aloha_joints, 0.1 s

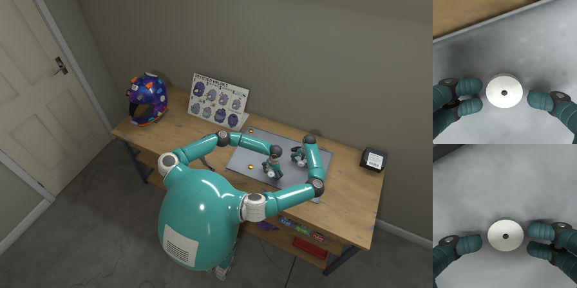R joints 85 63 -54 72 -99 90 -63, 604 -335 813, 0 0 -100, -1 -100 0, 46, tips 0 -32 130, 12 31 130, -12 31 131. L joints 116 2 -83 57 -88 81 151, 451 -199 810, 0 0 -100, 31 95 0, 45, tips 0 32 129, 12 -30 131, -12 -31 131. Torso joints 403. Base. Camera -422 -380 2211, 52 33 -79, 49 -87 -5
[2.029, 0.035, -1.446, 1.001, -1.540, 1.417, 2.641, 0.36, 0.000, 0.032, 0.129, 0.012, -0.030, 0.131, -0.012, -0.031, 0.131, 1.478, 1.094, -0.948, 1.256, -1.728, 1.567, -1.094, 0.36, 0.000, -0.032, 0.130, 0.012, 0.031, 0.130, -0.012, 0.031, 0.131, 0.403, 0.000, 0.000, 0.000]

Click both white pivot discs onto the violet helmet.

[2.022, 0.031, -1.451, 0.996, -1.544, 1.410, 2.639, 0.36, 0.000, 0.032, 0.129, 0.012, -0.030, 0.131, -0.012, -0.031, 0.131, 1.471, 1.090, -0.950, 1.253, -1.731, 1.558, -1.096, 0.36, 0.000, -0.032, 0.130, 0.012, 0.031, 0.130, -0.012, 0.031, 0.131, 0.403, 0.000, 0.000, 0.000]
